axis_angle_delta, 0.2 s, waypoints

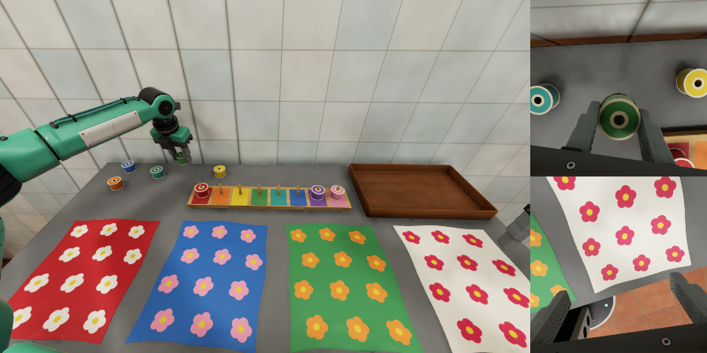R 426 -389 211, 0 0 -100, 0 -100 0, 110. L 700 423 92, 20 0 -98, -5 -100 -1, 40. Base. Head 11 39. Camera 137 18 522, 76 15 -63, 20 -98 0

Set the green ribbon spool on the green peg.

right position: 0.1 -0.1 0.0
left position: -0.4 -4.7 1.0; rotation: -0.01 0.08 -1.00 4.8; gripper: 3.5
base: 0.0 0.0 0.0
